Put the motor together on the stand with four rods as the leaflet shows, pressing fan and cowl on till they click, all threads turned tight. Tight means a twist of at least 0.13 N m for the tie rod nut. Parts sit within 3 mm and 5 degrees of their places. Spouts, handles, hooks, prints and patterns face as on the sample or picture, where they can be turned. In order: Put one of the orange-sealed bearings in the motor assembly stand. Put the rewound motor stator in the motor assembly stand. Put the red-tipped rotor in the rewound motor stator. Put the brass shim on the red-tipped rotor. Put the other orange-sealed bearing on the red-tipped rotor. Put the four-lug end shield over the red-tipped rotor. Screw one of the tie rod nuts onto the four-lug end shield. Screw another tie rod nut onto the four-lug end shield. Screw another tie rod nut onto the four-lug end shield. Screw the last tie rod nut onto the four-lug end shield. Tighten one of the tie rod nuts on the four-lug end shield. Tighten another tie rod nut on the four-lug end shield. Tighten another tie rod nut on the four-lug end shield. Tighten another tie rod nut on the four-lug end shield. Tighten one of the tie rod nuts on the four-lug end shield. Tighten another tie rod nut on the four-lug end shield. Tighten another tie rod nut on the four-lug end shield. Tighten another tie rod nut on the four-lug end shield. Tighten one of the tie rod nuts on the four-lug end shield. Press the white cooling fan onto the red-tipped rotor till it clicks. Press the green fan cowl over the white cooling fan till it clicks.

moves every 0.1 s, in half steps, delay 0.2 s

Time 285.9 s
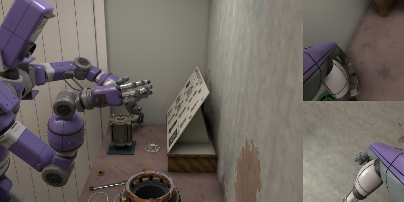C522 R485572464579482559559490420096t515488623i521606624m504606625r487607622e414655472 L475687627481598494445484418001t517466607i519444609m507457564r490458557e404600623

L500390497501490499500
L482394475501482499500
L459410448501474501500
L441438426503468500500
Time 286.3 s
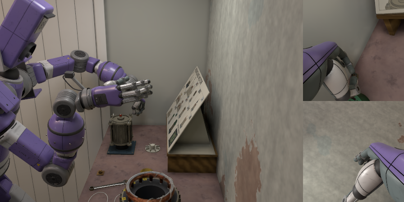C522 R485572464579482559559490420096t515488623i521606624m504606625r487607622e414655472 L476666627482598494449486415001t517466607i519444608m507456563r489457556e402591625

L432460413503464500500e494474500
L429476408503464500500e504476493
L427482406501464501500
L433488415503468503500
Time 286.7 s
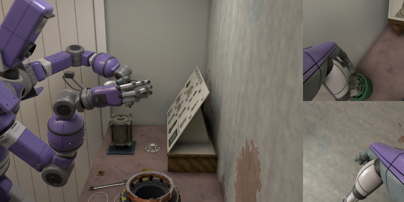C522 R485572464579482559559490420096t515488623i521606624m504606625r487607622e414655472 L465651613485599492468488406001t517466607i519444608m507456563r489457556e398584626

L444490429503472503500
L458494447501478501500
L474498467499486501500
L486500483
